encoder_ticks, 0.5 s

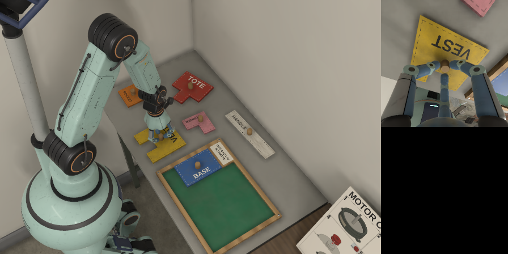R joints -19 25 137 -14 12 122, 291 109 36, 0 0 -100, 0 -100 0, 24, tips 0 -19 147, 17 10 146, -18 11 146. Torso joints 276. Base. Camera 15 -823 1425, 23 53 -81, 89 -46 -4
1831,2329,3603,1892,2180,3439,24,0,-19,147,17,10,146,-18,11,146,276,0,0,2048

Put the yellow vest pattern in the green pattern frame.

1832,2344,3602,1873,2165,3457,14,0,-14,145,12,7,145,-10,6,145,276,0,0,2048
